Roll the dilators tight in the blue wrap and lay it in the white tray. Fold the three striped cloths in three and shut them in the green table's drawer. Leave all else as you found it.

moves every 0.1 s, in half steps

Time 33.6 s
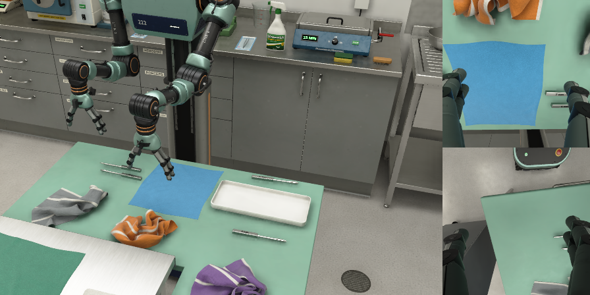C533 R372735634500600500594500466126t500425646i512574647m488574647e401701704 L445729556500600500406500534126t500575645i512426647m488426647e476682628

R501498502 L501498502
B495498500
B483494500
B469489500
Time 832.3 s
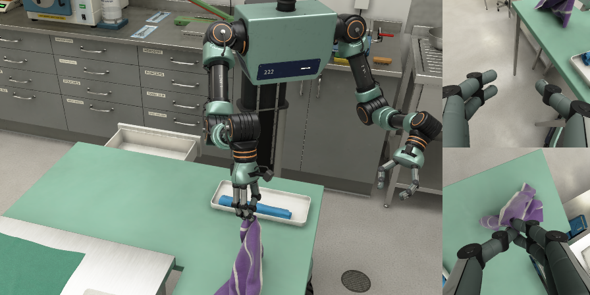C533 R521707477507593465439476425000t500493645i512503647m488502646e501695563 L633724528450561439423500563052t500535646i512466647m488466647e645714637

R500456498485486505500
R502456499485484505500
R502458499485484503500
R500458498485484503500
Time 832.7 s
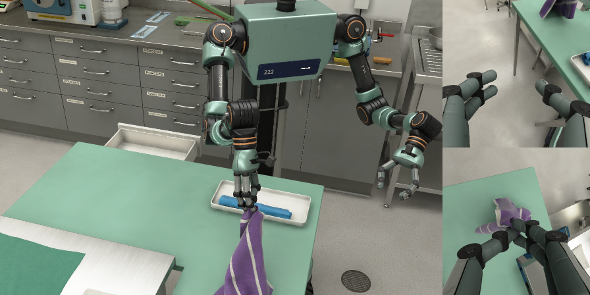C533 R521698476509589455448466421000t500493645i512503647m488502646e500695563 L633724528450561439423500563052t500535646i512466647m488466647e645714637

R500458498485484505500
R500458498485484505500
R500460498485486503500
R500460498485486503500
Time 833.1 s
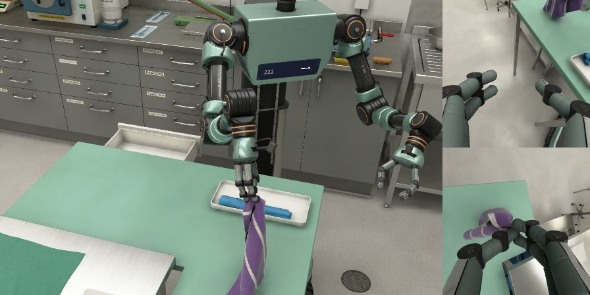C533 R522688475513583446460455420000t500493645i512503647m488502646e499694563 L633724528450561439423500563052t500535646i512466647m488466647e645714637

R500460498485484505500
R500458498484484507500
R502456499486486507500
R502458499486488509500
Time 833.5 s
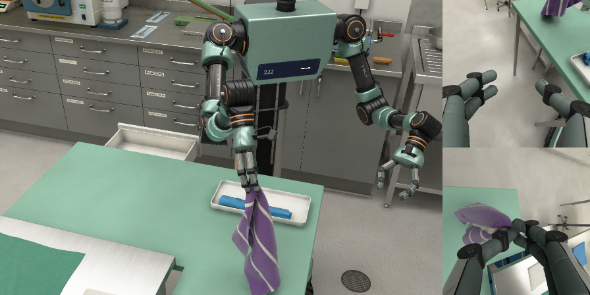C533 R522680474516578439470445422000t500493645i512502647m488502646e498693561 L633724528450561439423500563052t500535646i512466647m488466647e645714637

R502458499483488510500
R502460499483488510500
R502458499486488509500
R502458499486488509500
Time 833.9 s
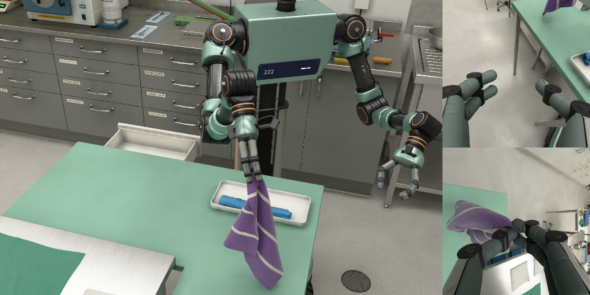C533 R523671473516571432482434427000t500493645i512502647m488502646e498691560 L633724528450561439423500563052t500535646i512466647m488466647e645714637

R502458499483488510500
R502460499483488510500
R502460499486490509500
R502460499486490509500
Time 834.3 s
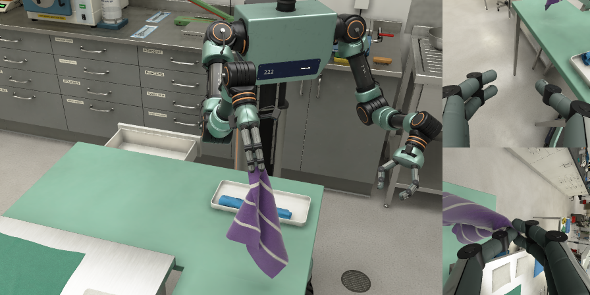C533 R524663472517565426493425434000t500493645i512502647m488502646e499690559 L633724528450561439423500563052t500535646i512466647m488466647e645714637

R502460499483488510500
R502460499483488510500
R502460499485488511500
R502462500486488509500
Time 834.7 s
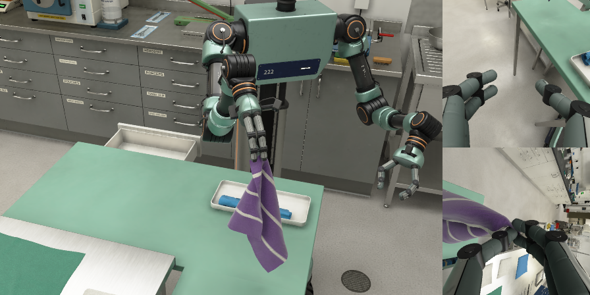C533 R524656471519558421503419441000t500493645i512502647m488502646e499688558 L633724528450561439423500563052t500535646i512466647m488466647e645714637

R502468500486490507500
R500474500488492505500
R500478500492494506500
R500484500495494505500
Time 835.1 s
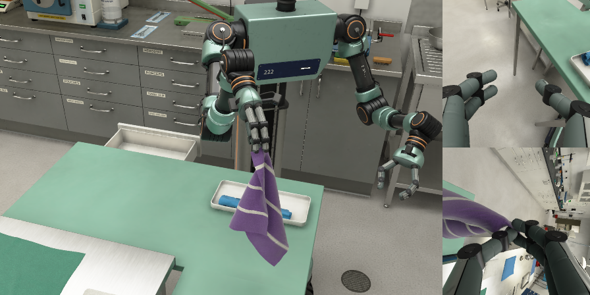C533 R525649470522552417512414450000t500493645i512502647m488502646e498687557 L633724528450561439423500563052t500535646i512466647m488466647e645714637

R502490500
R500494502498498501500
R499496504498500500500
hold
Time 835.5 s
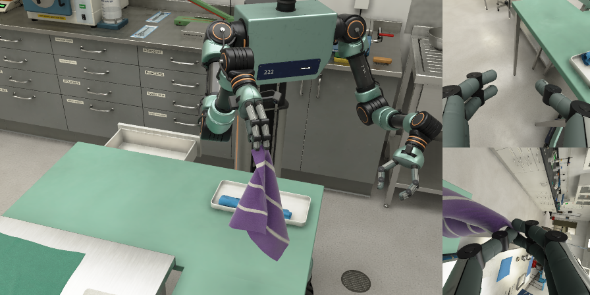C533 R525648470522550417514414451000t500493645i512502647m488502646e498686557 L633724528450561439423500563052t500535646i512466647m488466647e645714637

hold
hold
hold
hold
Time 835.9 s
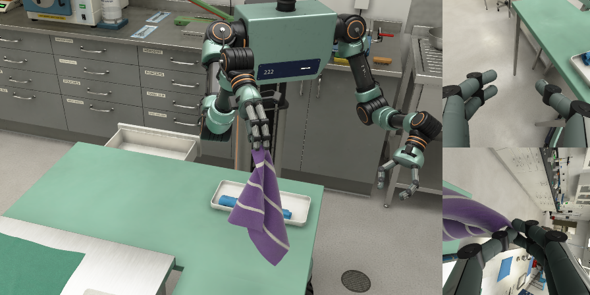C533 R525648470522550417513414451000t500493645i512502647m488502646e498686557 L633724528450561439423500563052t500535646i512466647m488466647e645714637

hold
hold
hold
hold
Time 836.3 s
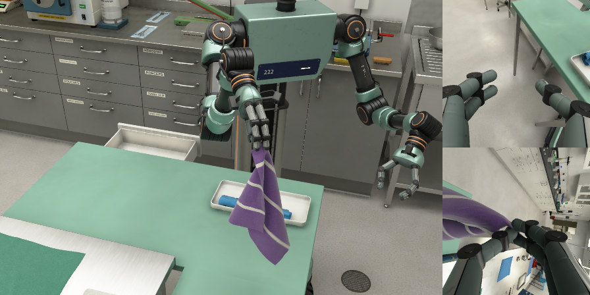C533 R525648470522550417513414451000t500493645i512502647m488502646e498686557 L633724528450561439423500563052t500535646i512466647m488466647e645714637

hold
hold
hold
hold
